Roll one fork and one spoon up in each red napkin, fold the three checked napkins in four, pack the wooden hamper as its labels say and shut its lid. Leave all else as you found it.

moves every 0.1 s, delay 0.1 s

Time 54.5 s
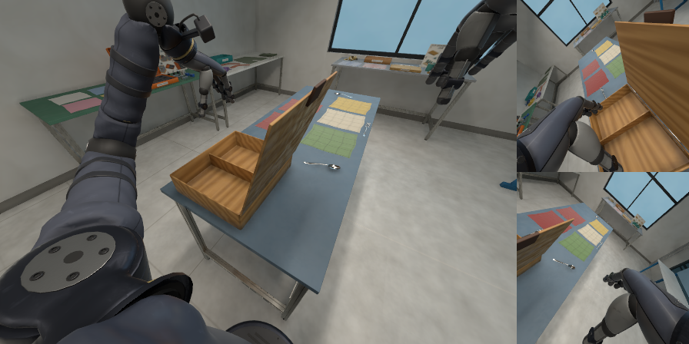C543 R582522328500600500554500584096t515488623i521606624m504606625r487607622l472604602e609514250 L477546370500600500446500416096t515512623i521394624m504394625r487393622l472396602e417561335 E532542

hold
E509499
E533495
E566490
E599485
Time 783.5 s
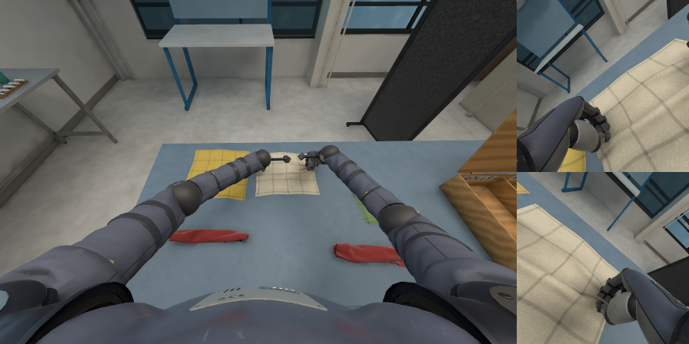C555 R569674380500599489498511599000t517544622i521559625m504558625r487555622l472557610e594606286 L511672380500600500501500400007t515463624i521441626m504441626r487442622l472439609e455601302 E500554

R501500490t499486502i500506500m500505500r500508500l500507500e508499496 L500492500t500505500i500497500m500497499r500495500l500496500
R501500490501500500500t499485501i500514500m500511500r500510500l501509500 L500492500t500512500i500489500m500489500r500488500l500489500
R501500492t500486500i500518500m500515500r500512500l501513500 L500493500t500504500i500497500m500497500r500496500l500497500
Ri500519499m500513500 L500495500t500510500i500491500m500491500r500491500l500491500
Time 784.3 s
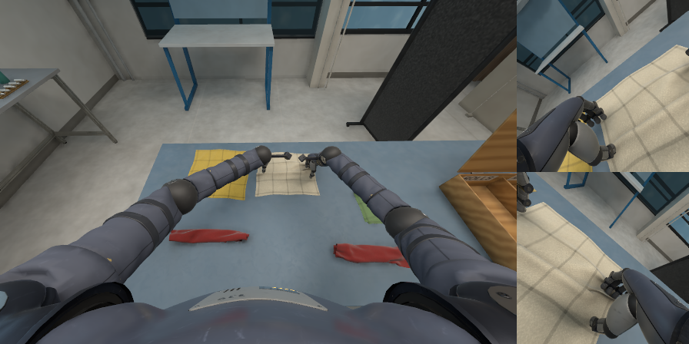C555 R569674376500599487498513599053t515515624i521586624m504581625r487579622l473581609e597606284 L511667380500600500501500400049t515485624i521421626m504421626r487420622l473420609e452600303 E500554

Ri501499501m500500501
R500502501501500500500t500505500i500495501m500497501r500495500l500495500 Ll500499500
R500503503505500500500i500488500m500496500
R500504505508500500500t500510500i500488500m500490500r500490500l500495500 L500500500
R500504505509500500500t500504500i500488500m500488500r500495500l500495500
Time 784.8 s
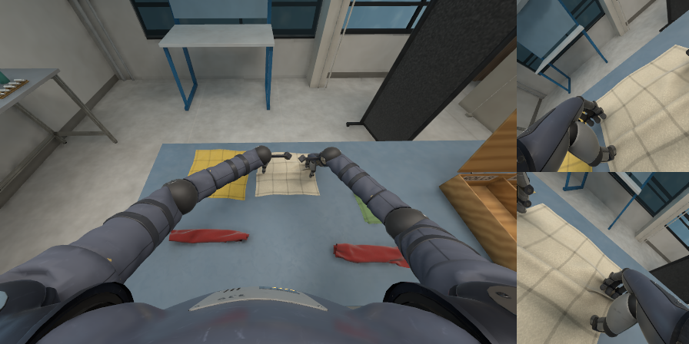C555 R569674377500600491498509600046t515518624i521580625m504579625r487575622l473577609e597607283 L511667380500600500501500400051t515486624i521420626m504420626r487420622l472418609e452600303 E500554

R500503505508500500500t500508500i500489500m500489500r500495500l500490500
R500502504506500500500t500501500i500499500m500501500r500497500l500495500
R500502504504500500500t501509498i500498499m500501499r500495500l500496500
R500503505503500500500t501515496i500495498m500498499r500495500l500497500
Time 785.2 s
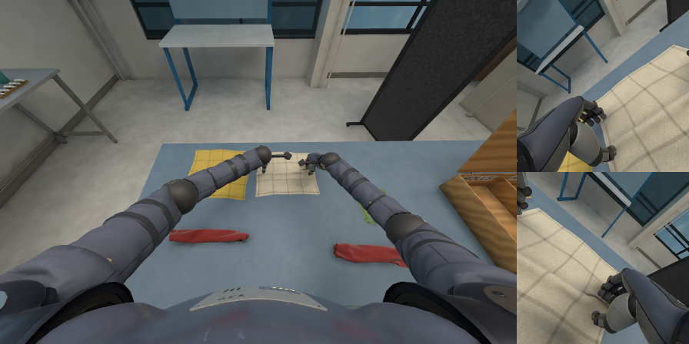C555 R569674380500600502498498600027t515525625i521567625m504567625r487568622l473568609e598608281 L511667380500600500501500400051t515486624i521420626m504420626r487420622l472418609e452600303 E500554

R500503505503500500500t501512497i500494499
R500502505503500500500t501509498i500495500m500496500
R500500503503500500500t501506499i500496500m500497500r500499500l500499500
R500500502t500505499r500498500l500498500
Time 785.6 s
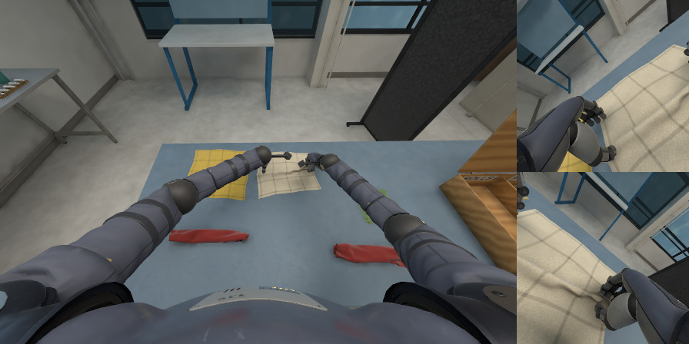C555 R569675381500600506498494600010t516538621i521562624m504565624r487563622l472566609e597609281 L511667380500600500501500400051t515486624i521420626m504420626r487420622l472418609e452600303 E500554

Rt500505499i500496499m500497500r500497500l500497500
Rm500497500r500497500l500497500
Rt500503500i500497500m500497500r500497500l500497500
Ri500497500
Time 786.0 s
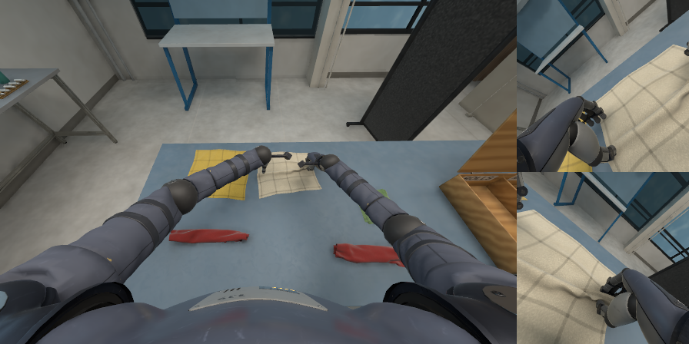C555 R569675382500600508498492600001t516544620i521559624m504561624r487560622l472562609e596609281 L511667380500600500501500400051t515486624i521420626m504420626r487420622l472418609e452600303 E500554

Rt500504499m500497499r500498500l500498500
Ri500496499r500498500l500498500
R500499500t500505498m500497499r500498500l500498500
R500496500i500495499
R500492500m500498500r500499500
R500488500m500498500r500499500l500499500
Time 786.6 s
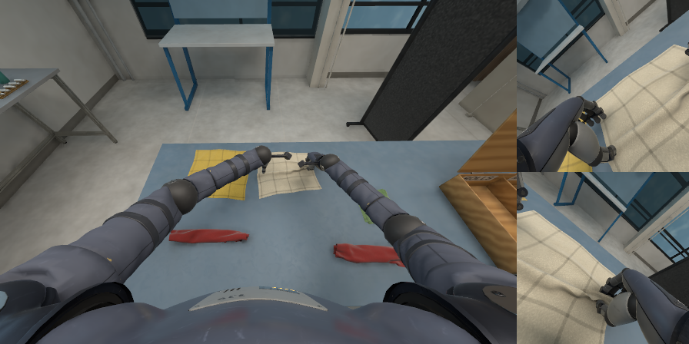C555 R569674382500600508498492600000t516544621i521558624m504559624r487557622l472559609e597609281 L511667380500600500501500400051t515486624i521420626m504420626r487420622l472418609e452600303 E500554

R500486500499500500500t500506498
R500486499498500500500i499495498m500498500r500499500l500499500
R500486499498500500500r500499500
R500486499498500500500t500507498i500494498m500497499l500499500
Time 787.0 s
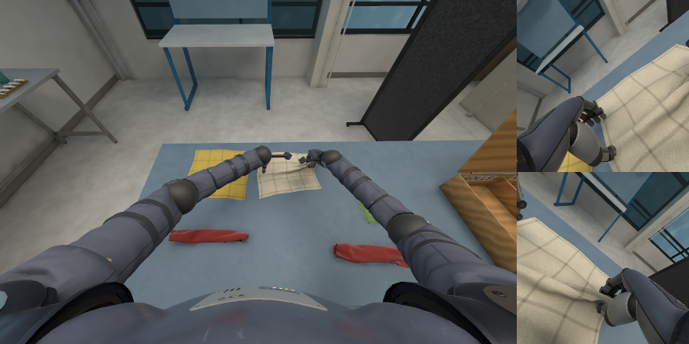C555 R569670382500600507498493600000t516544621i521558625m504558624r487556622l472558609e599608281 L511667380500600500501500400051t515486624i521420626m504420626r487420622l472418609e452600303 E500554

R500487498r500499500
R500489498499500500500
R500492499499500500500r500499500l501499500
Rt500507497i499493498m500497499
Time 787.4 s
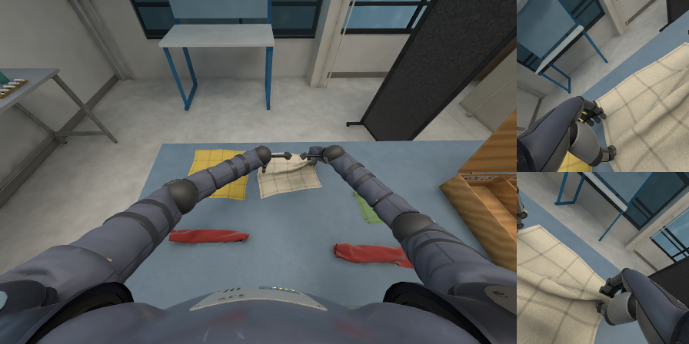C555 R569664381500600505498495600000t516544622i521558625m504558625r487555622l472557609e601606281 L511667380500600500501500400051t515486624i521420626m504420626r487420622l472418609e452600303 E500554

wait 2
Rr500499500
Rt501508497i500493497
L501502498t500496500i500502500m500502500r500502500l500502500
L504506495501500500500t501492499i500504499m500503499
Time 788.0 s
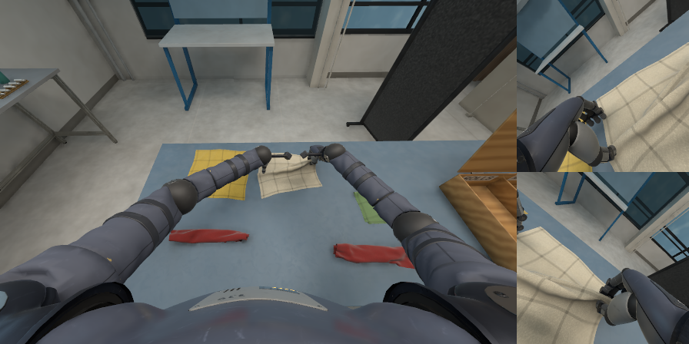C555 R569663381500600504498496600000t516544622i521558625m504557625r487554622l473556609e601606281 L511667380500600500501500400051t515486624i521420626m504420626r487420622l472418609e452600303 E500554

L505510493t500498500i500502500m500501500r500503500l500502500
L504513494i500501500m500501500
L502514497501500500500m500501500r500501500l500501500e505501499
L501514499e505499500
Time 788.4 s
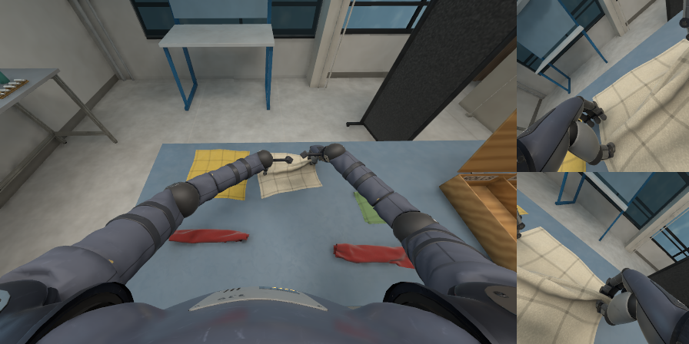C555 R569663381500600504498496600000t516544622i521558625m504558625r487553622l473556609e601606281 L513671378500600501501501400045t515482624i521423626m504422626r487422622l472420609e454602302 E500554

L500510500e504499500
hold
L499503499
R500500500
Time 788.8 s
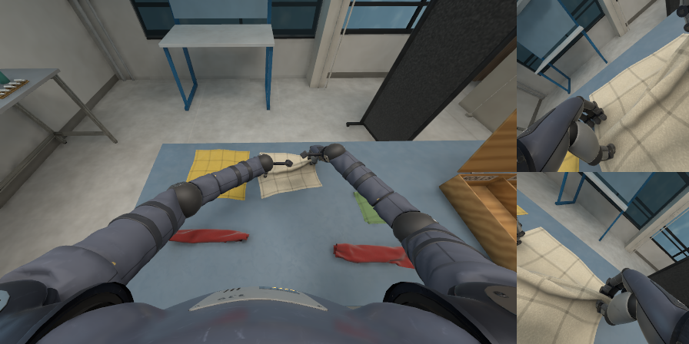C555 R569663381500600504498496600000t516544622i521558625m504558625r487553622l473556609e601606281 L513675378500600501501501400045t514483624i521423626m504423625r487423622l472420609e455602302 E500554

hold
Lt501497500i500502500m500501500r500506500l500506500
Lt501491499i500505499m500502499
Lt502485498i499508499m500504499l500505500
Lt501484497i499508499m500505499r500503500l500503500
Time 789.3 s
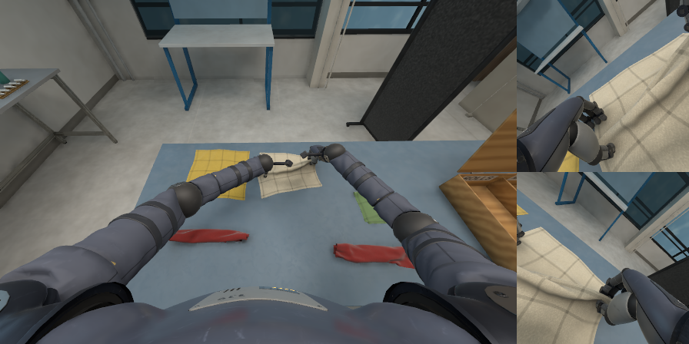C555 R569663381500600504498496600000t516544622i521558625m504558625r487553622l473556609e601606281 L513675378500600501501501400044t515482624i521424625m504423625r487426622l472424609e455602302 E500554

Lt501488498i500507499m500505500r500503500l500503500
Lt500492498i500506499m500505500r500504500l500504500
Lt500495499i500505499m500505500r500504500l500504500
Lt500496499i500504500m500504500r500504500l500504500
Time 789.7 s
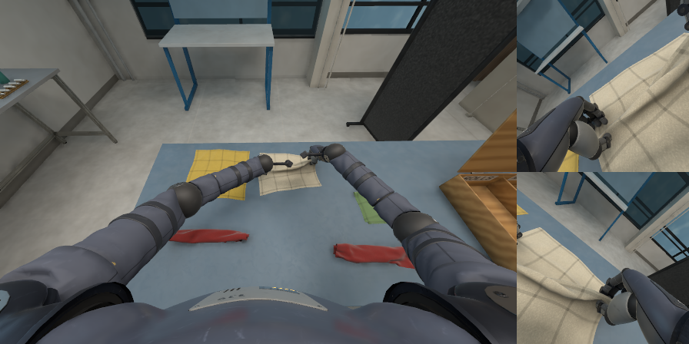C555 R569663381500600504498496600000t516544622i521558625m504558625r487553622l473556609e601606281 L513675378500600502501502400019t516465622i521434624m504429624r487431622l472429609e455602302 E500554

Lt500496500i500504500m500504500r500504500l500504500
Li500504500m500503500r500504500l500504500
L499501500501500500500t500496500m500503500r500503500l500503500
Lt500496499i500504499m500503500r500504500l501504500
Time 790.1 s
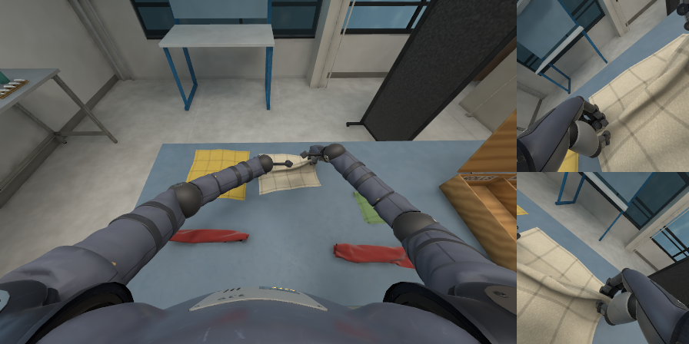C555 R569662381500600504498496600000t516544622i521558625m504558625r487553622l473556609e601606281 L513675378500600502501502400009t516461621i521439624m504435624r487436622l472434609e455602302 E500554

Lt500496499m500503500
Lt500496499i500504500m500503500r500503500l500503500
Li500503500m500503500r500502500
Lt500495499i500504500r500502500l500502500
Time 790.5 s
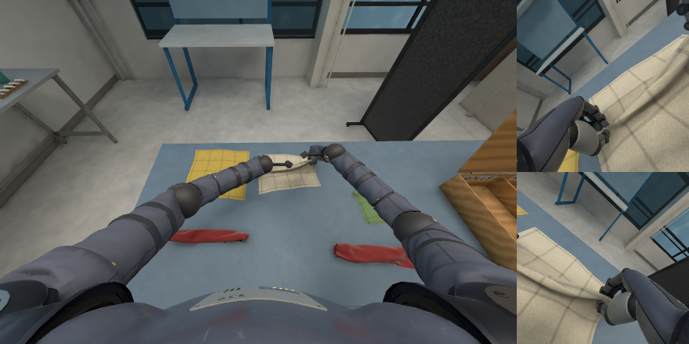C555 R569662381500600504498496600000t516544622i521558625m504558625r487553622l473556609e601606281 L513675378500600503501503400003t516458621i521442624m504439624r487441622l472439609e455602302 E500554

Li500504499m500503500r500502500l500502500
Lt501494498i500505498m500504499r500502500l500502500
Lt501494498r500502500l500502500
Lr500502500
hold
Ll500501500
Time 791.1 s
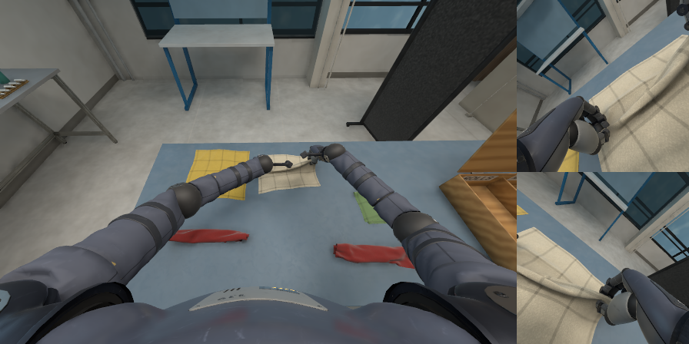C555 R569663381500600504498496600000t516544622i521558625m504558625r487553622l473556609e601606281 L513675378500600503501503400000t516457621i521443624m504441624r487444622l472442609e455602302 E500554

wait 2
L500500500
hold
L500499500
hold
L500499500
Li499505499
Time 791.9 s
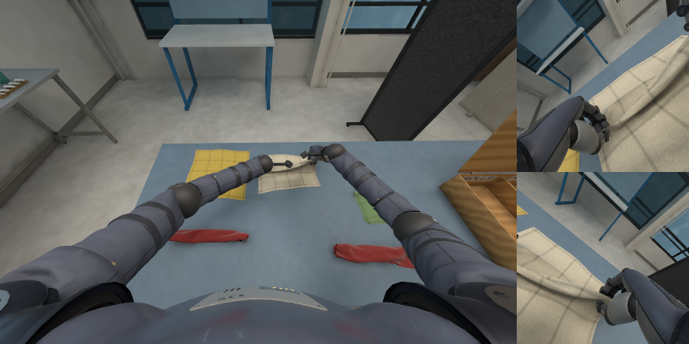C555 R569663381500600504498496600000t516544622i521558625m504558625r487553622l473556609e601606281 L513675378500600503501503400000t516457622i521443624m504441624r487445622l472443609e455602302 E500554

hold
Lt501494498m500502500
Lt501493498m500503500r500501500
L500498500i500506498l500501500
L500494500m500503499r500501500
L500490500t501492497i500507498m500503499r500501500l500502500
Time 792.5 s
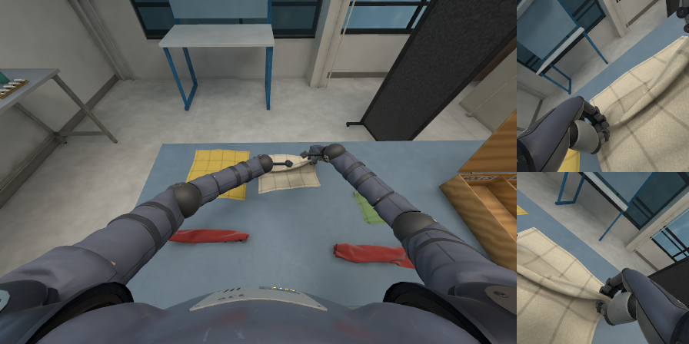C555 R569663381500600504498496600000t516544622i521558625m504558625r487553622l473556609e601606281 L513674378500600503501503400000t516457622i520443624m504443625r487446622l472444609e454602302 E500554

L499486500r500501500
L500484500
L500483500t501492497r500501500
L499485501i500507498m500501500
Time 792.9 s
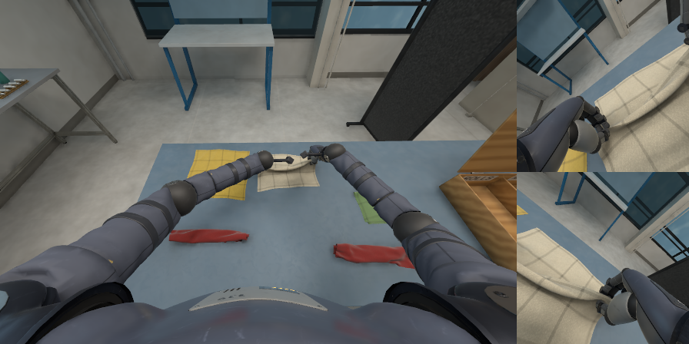C555 R569663381500600504498496600000t516544622i521558625m504558625r487553622l473556609e601606281 L513668378500600503501503400000t516457622i521444625m504445624r487447622l472445609e452601303 E500554

L499487501501500500500
L499490501
L500494501t501491497i499507497m500502499r500501500l500501500
L500498500
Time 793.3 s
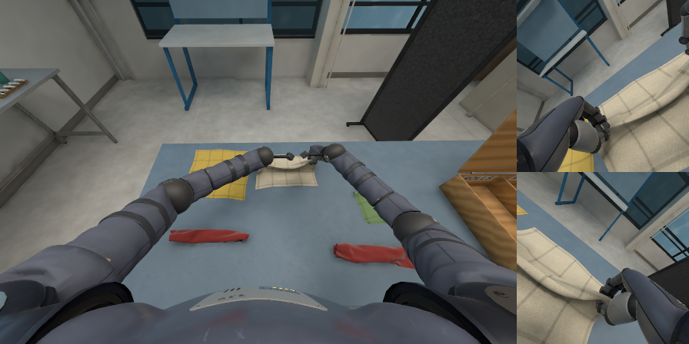C555 R569663381500600504498496600000t516544622i521558625m504558625r487553622l473556609e601606281 L513663378500600504501504400000t516456622i521444625m504445624r487447622l472445609e449600303 E500554

hold
Li500508498
hold
R500498499 L499498500
R500493498 L499493499i499508497r500501500l501501500
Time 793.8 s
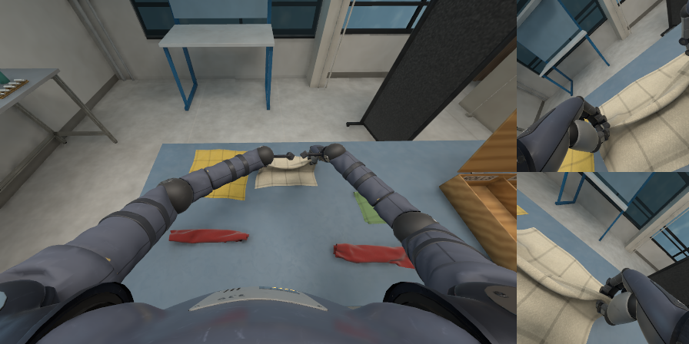C555 R569662381500600504498496600000t516544622i521558625m504558625r487553622l473556609e601606281 L513662378500600504501504400000t516456622i522444625m504445624r488448622l472446609e449600304 E500554

R500488496 L499488498
R500485495 L500485496i499508497
R500484494 L499483496e492494504
R500482493 L499482495e492493505
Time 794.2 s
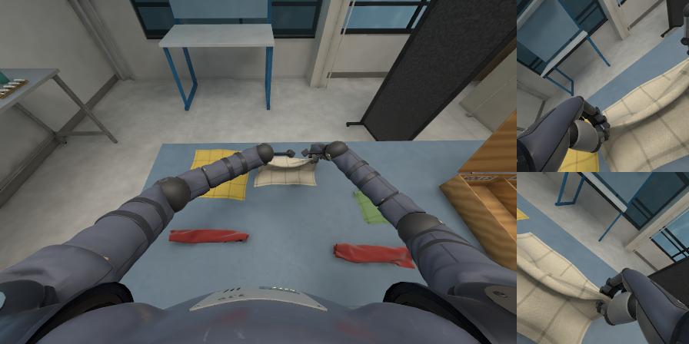C555 R569657379500600504498496600000t516544622i521558625m504558625r487553622l473556609e603605280 L513657377500600504501504400000t515456622i521444625m504445624r488449622l473447609e447599304 E500554

R500481493 L498481495
R501480492 L499480494
R500479492 L499479493
R499479491e511492498 L498479493
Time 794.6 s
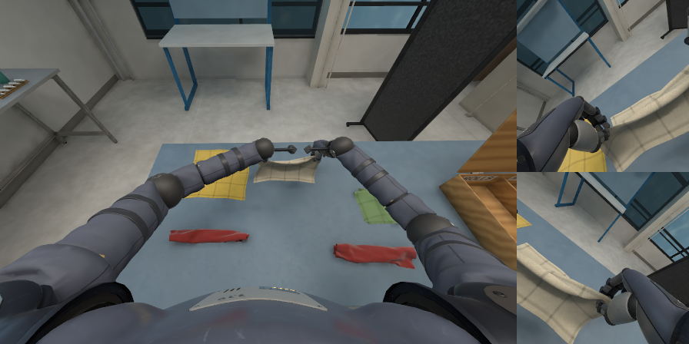C555 R569649376500600504498496600000t516544622i521558625m504558625r487553622l473556609e607603278 L512649375500600504501504400000t515456622i521444625m504445624r488449622l473447609e443597306 E500554

R499479491 L498480493
R499480491 L499481492
R499482492 L499482491501500500500
R498483492501500500500 L499483492
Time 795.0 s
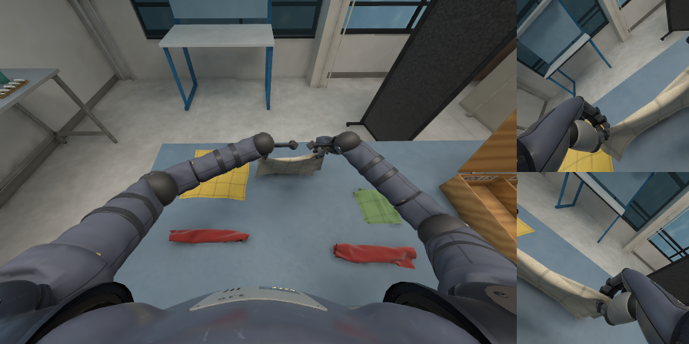C555 R569640372500600504498496600000t516544622i521558625m504558625r487553622l473556609e611600277 L511640371500600504501504400000t515456622i521444625m504445624r488449622l473447609e440595306 E500554

R498485493 L499485493
R499488494 L499487493
R499491496 L499491495
R499495498 L499496498
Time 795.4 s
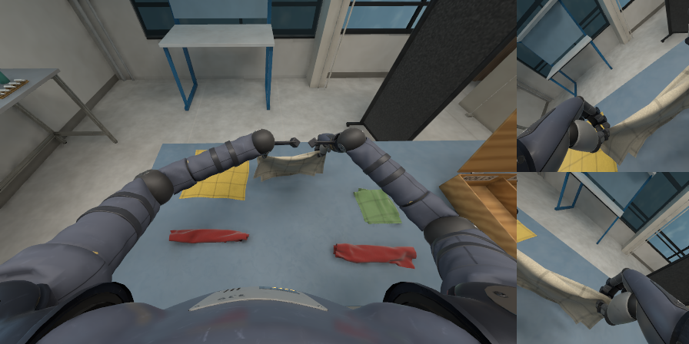C555 R568635370500600505498495600000t516544622i521558625m504558625r487553622l473556609e613599276 L511634368500600505501505400000t515456622i521444625m504445624r488449622l473447609e438594307 E500554

hold
R500500500
hold
hold
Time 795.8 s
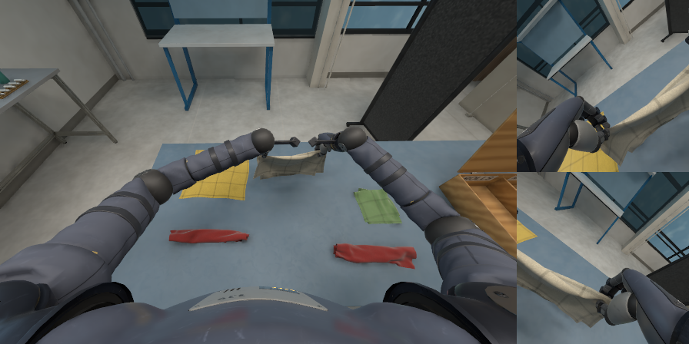C555 R568634369500600505498495600000t516544622i521558625m504558625r487553622l473556609e613599276 L511634368500600505501505400000t515456622i521444625m504445624r488449622l473447609e437594307 E500554

hold
hold
hold
hold
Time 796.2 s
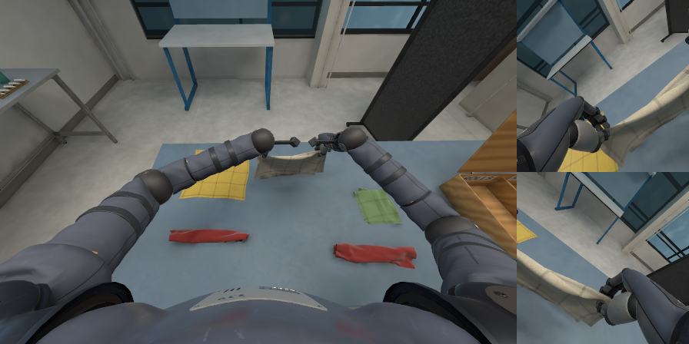C555 R568634369500600505498495600000t516544622i521558625m504558625r487553622l473556609e613599276 L511634368500600505501505400000t515456622i521444625m504445624r488449622l473447609e437594307 E500554

hold
hold
hold
R500505500 L500504500
R500511500 L500508500e500500500
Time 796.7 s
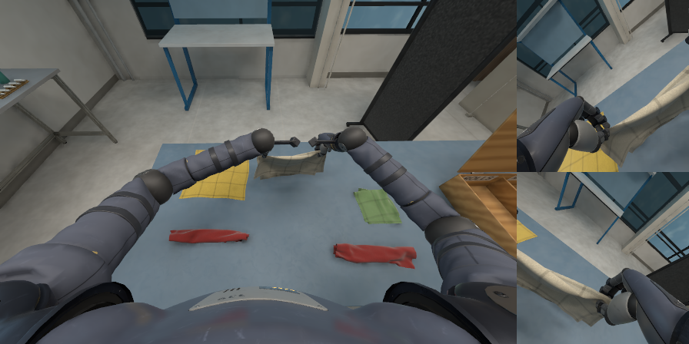C555 R568634369500600505498495600000t516544622i521558625m504558625r487553622l473556609e613599276 L511634368500600505501505400000t515456622i521444625m504445624r488449622l473447609e437594307 E500554

R500516499 L501512499
R501518500 L500513500
R501520500 L501515499
R501520500499500500500 L500515500
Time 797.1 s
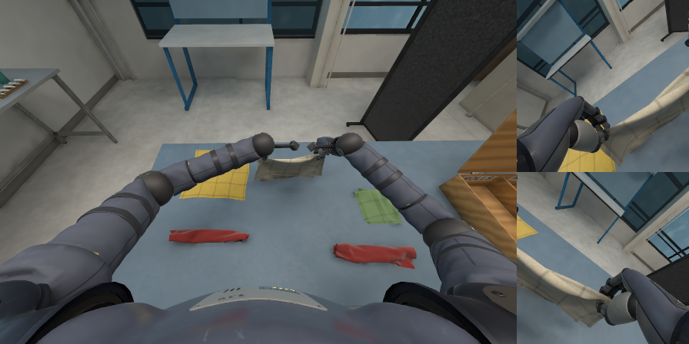C555 R568640369500600505498495600000t516544622i521558625m504558625r487553622l473556609e612601275 L511639368500600505501505400000t515456622i521444625m504445624r488449622l473447609e438595306 E500554

R501519500 L500515500499500500500
R501518500 L500514500
R501517500 L500512500
R501513500 L501509500
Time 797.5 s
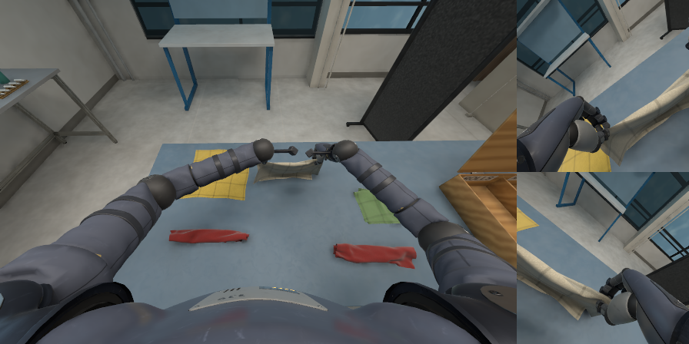C555 R569649369500600504498496600000t516544622i521558625m504558625r487553622l473556609e611603274 L511645368500600504501504400000t515456622i521444625m504445624r488449622l473447609e439598305 E500554

R500507499 L500505500
L500502500
hold
R500500500
